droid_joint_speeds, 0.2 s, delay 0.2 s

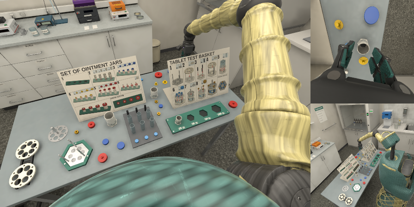R joints 112 34 19 60 -36 -57 -78, 905 -544 972, 0 0 -100, 97 -25 0, 52. Torso joints 760. Base. Head -20 51. Camera 121 -27 1602, 59 -21 -78, -34 -94 0

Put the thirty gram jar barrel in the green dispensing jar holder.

[-0.11, -0.02, 0.02, -0.05, 0.02, 0.06, -0.01, 0.54, 0.000, 0.000, 0.000, 0.00, 0.00, 0.00]
